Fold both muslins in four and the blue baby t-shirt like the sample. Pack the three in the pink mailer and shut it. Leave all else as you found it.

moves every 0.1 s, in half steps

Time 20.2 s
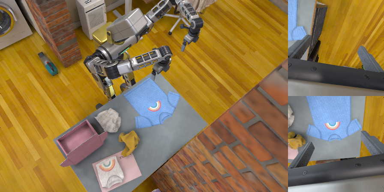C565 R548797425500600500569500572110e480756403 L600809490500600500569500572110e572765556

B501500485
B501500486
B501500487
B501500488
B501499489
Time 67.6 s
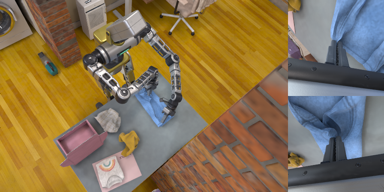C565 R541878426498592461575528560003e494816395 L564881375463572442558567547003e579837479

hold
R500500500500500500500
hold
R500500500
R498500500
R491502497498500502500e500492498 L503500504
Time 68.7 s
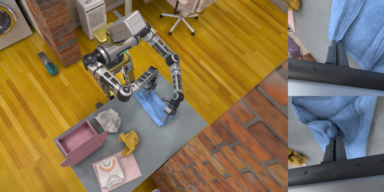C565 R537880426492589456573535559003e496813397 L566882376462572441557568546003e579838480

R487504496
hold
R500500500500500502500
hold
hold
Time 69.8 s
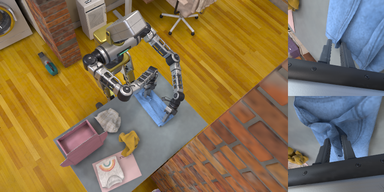C565 R537881426491589455572537558026e497814398 L567882377462572442557568546021e580838481

R535494529 L523484519500500500503
R537492529503500495500 L530476524503502495500
R530490522505500493504 L530472526509502491503
R522486515507500491500 L528472524512502488500
R516484510507500491500 L526474524512504488500
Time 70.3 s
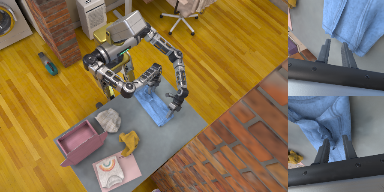C565 R545878432494590458574532559030e501813403 L575876384466577446561562549027e585832485

R508480501511494492500 L524480523508512487500
R503478495513488492500 L521484521502520486504
R499476490515486492500 L519486519500524488500
R497472490515486494503 L521484519500526488500
R494470487513484494500 L519486517500526486500
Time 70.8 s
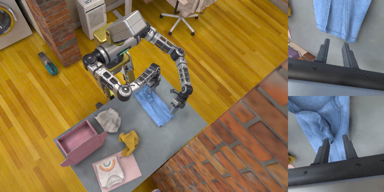C565 R546872431505595469570519569033e495811395 L581871389467582454576552538031e587827486

R494470485513484494500 L516488516500524486504
R493474483515486494500 L516490514500524488500
R493478481515486494503 L512492512500526488500
R493484479515486494500 L507494509500526486500
R493490479513484494500 L505498505500524486500
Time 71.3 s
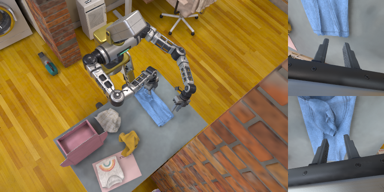C565 R544865426514598483560505580036e484809385 L584868393467586462589542518035e587824485

R495496479509480495500e462496473 L502500502498524488500
R496498476503474495500 L500500500497526490500
R496500472501470496500 L500500500495524493500
R495502468501470496500 L498500502497524492500
R497500464501472496500 L498500502497524492500
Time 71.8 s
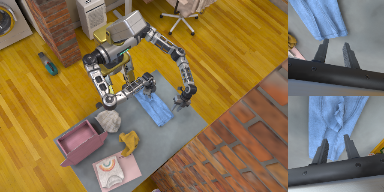C565 R542865419522597492538499592036e474809379 L585868394467588467594533495035e586823482

R498500462501472496500 L500500500495526493500
R498500458499470494500 L500502500495526491500
R497502454499470494500 L500504500497524490500
R497502452501470496500 L498504500497524492500e497490490
R499502450501470496500 L500504500497524492500
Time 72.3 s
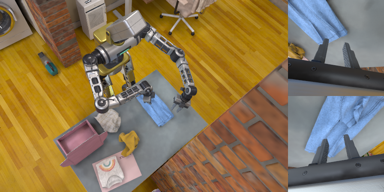C565 R542865408527596500511497599036e463811374 L584869394466590471592526471035e585822479

R500502447501470496500 L500504500495526491500
R500504445501470496500 L500506500495526491500
R500504443501470496500 L500508500497524492500
R498504446499472496500 L500508500497522492500
R499502466499484496500 L500504500497514494500
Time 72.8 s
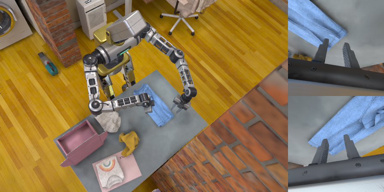C565 R541866393529595509483496598036e455813372 L584870393467591475585517450035e583821477

R500500488500494498500
hold
hold
R521506481500490498500 L496502499498508498500
R541512462500480498500 L493502497495516495500
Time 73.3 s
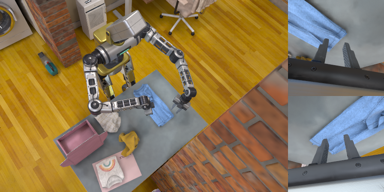C565 R543866390530595511477496597036e455814373 L584871394467591475583515446035e583821477

R548516454499476496500 L491504495495518493500
R544516459499474496500e538506513 L491506497495518493500
R539516464499474496500 L491508497495516493500
R537516466497476494500 L493510497495516493500
R530520473497476494500 L493512497495518495500
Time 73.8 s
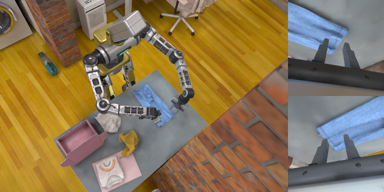C565 R555871379530594518455497589036e466816376 L582873393470592476573506432035e583822476

R525520478499476496500 L493512497495518495500
R520522485499474496500 L495512497495518493500
R515524492499476496500 L495514497495516493500
R510524497497486496500 L495518497497510496500
R506524501 L495522497
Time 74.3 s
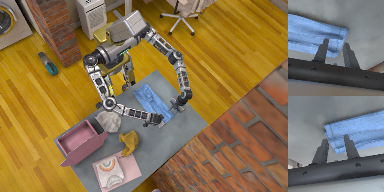C565 R560877375529593523437500578036e474820380 L580876392471593477563500422035e581824475

R504528501 L498526498
R504530501 L498530498
R502532502 L497532496
R502530500 L497532496
R502518500 L500520498
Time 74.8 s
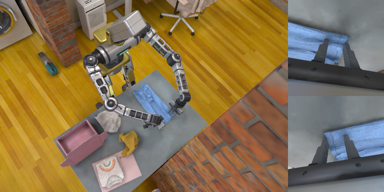C565 R561885376529593523437500578036e476824382 L580884391471593477563500422035e579828474

hold
hold
hold
R498502502500500500492 L498504502500500500495
R497504505500500500490 L499504504500500500490
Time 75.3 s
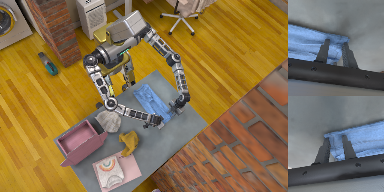C565 R560885376529593523437500578026e476825382 L579885391471593476563500422025e579828474

R497504505500500500495 L497504505
R497504505500500502490 L497504505502500500492
R497504505 L497504507
R497504505500500500495 L497504507500500500495
R495504505 L497504507
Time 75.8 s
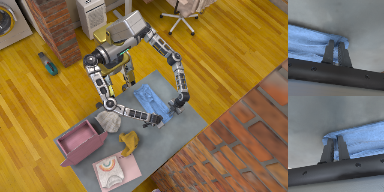C565 R560885377529593523438501578011e474825382 L579885392471593476563499422012e580829476

R495504505502500500496 L497504507500500500496e507498505
R495504507 L495504507e507496505
R495504505500500502495 L497504507502500500495
R495504505 L495504507
R495504505
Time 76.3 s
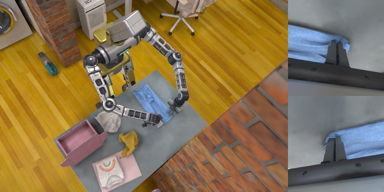C565 R559885378529593523438500578002e473825381 L578885393472593476562499422004e581828477

L497506505
R498504502
hold
hold
hold
R497486505498500498500e491488491 L497486507500500500500
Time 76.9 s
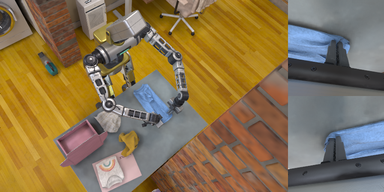C565 R558885378529593523438500578002e472825381 L577885394472593476562499422004e582828478

R493466509495500497500e480480485 L494466511498500498500
R488454512495500495500e473472480 L490454514493500497500
R484450516495500495500e471472480 L487452518493500495500
R478448526493500495500 L480448527493500495500
R471444535491500493500 L471444537491500493500
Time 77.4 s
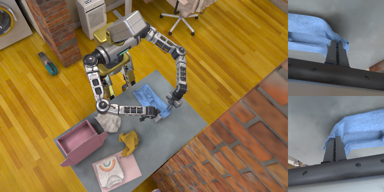C565 R554872384534593517438508578002e464818376 L573872399476593471563492422004e588825486

R462448546491500493500 L462446546491500493500
R459456553491498493500 L457454551491502493500
R456466555489498492500 L455466553489502492500
R454476557488500490500 L454476555488500490500
R454486557488500490500 L452486558488500490500e514492555
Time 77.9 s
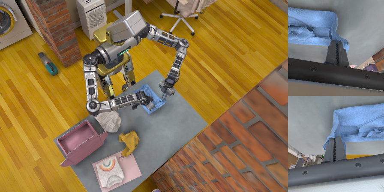C565 R542862398542591507439522576002e452813372 L562862414484591461561478424004e594822501

R454494557486500490500 L452494560486500490500
R452504560486500490500 L452504560486502490500
R451516562489498492500 L450516560489502492500
R452528558489498492500 L454526557489500492500
R458534555488500490500e496524503 L456534555488500490500
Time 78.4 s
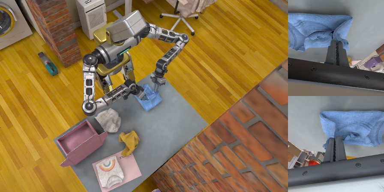C565 R529866414550587497442537573002e445815371 L549866430492586450558463428004e596824515

R463538548489500492500e503528504 L461538548491500491500
R466538541491500493500e505532505 L466540541493500493500
R471542535493500493500 L471544535493500493500
R476542532493500495500 L476542530493500493500
R487528518495500497500 L486526516495500497500
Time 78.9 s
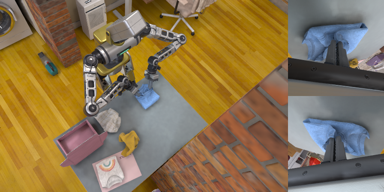C565 R521876425555583490444545570002e446825373 L541876440498583444556454431004e593832522

hold
L500502500
R500500500
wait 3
R502500498 L502500498 B499500500
R503500495 L505500495 B497500500
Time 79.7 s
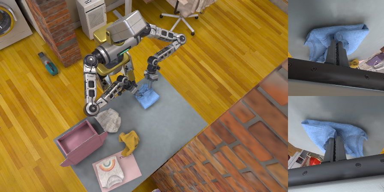C565 R521877424556582490445546570002e446826373 L541877440498583444556454431004e593833522

R507500493 L507500493 B495500500
R509500491 L509500491498500498500 B494500500
R510500486 L510500488 B492500500
R514500484 L512498486 B491500500
R514498484 L514498484 B489500500
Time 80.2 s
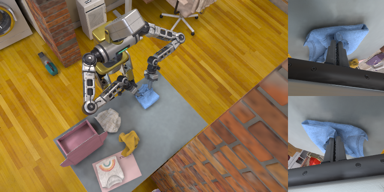C565 R521877424556582490445546570002e443825376 L541877440498582443555453431004e591832525

R515500482 L517500481 B488500500
R517500481 L517500479 B486500500
R519500479 L517500479 B485500500
R521500477 L519500477 B485500500
R521500477 L521500477 B485500500
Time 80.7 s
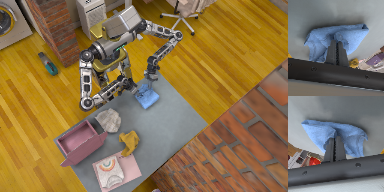C565 R521877424556583490444546569002e438823381 L541877440498582443555454431004e586831528

R521498477 L523500476 B484500500
R521498477 L523500476 B484500500
R521500477 L521498477e504488487 B484500500
R521500477 L521500477 B484500500
R519500477e506488499 L519500479 B485500500
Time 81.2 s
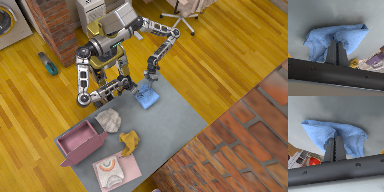C565 R521877424556583490444546569002e433822388 L541877440498582443555454431004e581829532

R519500479 L517500479 B486500500
R517500479 L517500479 B487500500
R515500482 L517500481 B487500499
R514500484 L516498484 B489500499
R512500486 L512498486 B490500500
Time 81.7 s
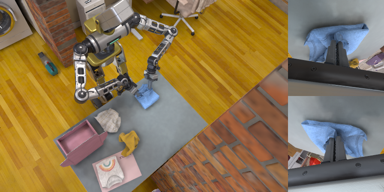C565 R521877425556583490445546570002e429820393 L540877440498582443555454431004e576828534

R510500488 L510500488 B492500501
R509500491 L509500491 B494500500
R505498495 L505500493 B496500500
R503500495 L504500497 B497500500
R502500498 L502500500
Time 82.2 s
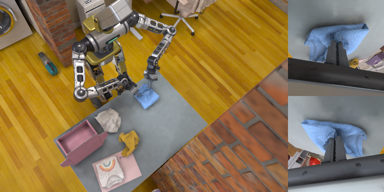C565 R521877425556582490445546570002e428820395 L540877440498582443555454431004e574828536

hold
hold
hold
hold
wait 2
R500500500491500493500 L502498498491500493500
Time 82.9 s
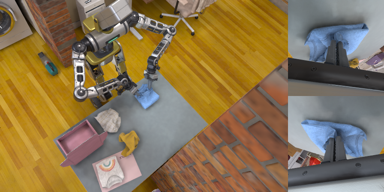C565 R521877425556582489445547569002e428820395 L540877440499582442555453431004e574828536

R500498500484500486500 L503498495484500486500
R498498502482500485500 L505498495482500485500
R498498500480500485500 L505498495482500485500
R500498502480500485500 L503498495480500485500
R500498502480500485500 L504498497480500485500
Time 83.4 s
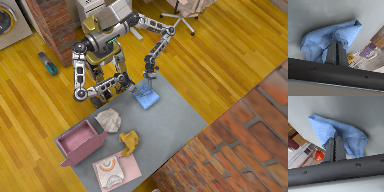C565 R521876425567570476453566559002e427825396 L542876439509570429547434441004e573832540

R498500502480500485500 L502498498482500485500
R498500502481500483500 L502500498482500485500
R498500502479500483500 L500500500479500483500
R496500503477500481500 L502500500477500481500
R497500505475500479500e499528510 L502500500475500479500
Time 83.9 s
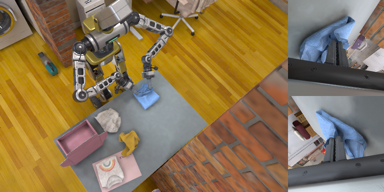C565 R520876426577552463465583544002e425832398 L542876439519553417535417456003e570839544

R497500505475500479500 L500500500475500479500
R497498505475500481500 L500500500475500479500
R495500505477500483500 L500498498477500481500
R497500505486500488500 L500500500486500488500
hold
